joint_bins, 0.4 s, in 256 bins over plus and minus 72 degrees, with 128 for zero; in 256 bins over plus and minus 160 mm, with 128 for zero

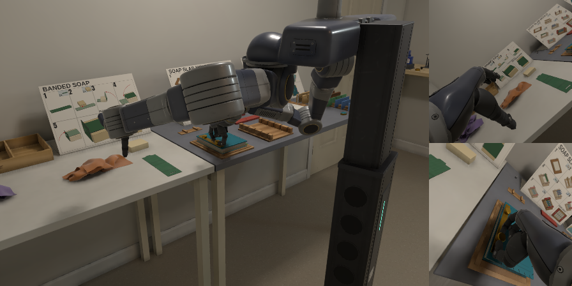R joints 37 32 -79 102 -3 -88 63, 490 -113 36, 5 -1 -100, 95 -29 5, 7, tips 17 31 106, 18 61 108, 6 45 62, -10 43 56, -22 42 51. L joints 98 98 -109 100 0 29 83, 472 363 223, 47 -28 -84, -72 43 -55, 96, tips 15 12 123, 21 -106 124, 4 -106 125, -13 -107 122, -28 -104 102. Torso joints 633. Base. Camera -331 941 583, 58 -73 -38, -79 -62 -2

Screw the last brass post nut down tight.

106 131 141 118 121 106 157 0 128 128 128 128 128 128 128 128 128 128 128 128 128 128 128 128 128 128 128 128 128 128 255 128 128 128 128 128 128 128 128 128 128 128 128 128 128 128 128 128 128 128
